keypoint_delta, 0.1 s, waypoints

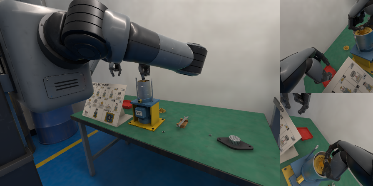R 14 149 841, 1 100 -1, 20 1 98, 0, tips 17 34 107, 25 58 109, 6 44 67, -13 40 60. L -188 116 974, 0 100 1, -80 0 -59, 12, tips 17 -27 124, 25 -66 125, 6 -44 75, -13 -40 66. Base. Camera 456, -2 27 96, 100 8 0

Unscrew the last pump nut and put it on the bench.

R501502501505500505495500496t501505498i499495497m500500500r500500499 L500501502502499501495499496t500500499i500500500m500499499r500500499 B500500500
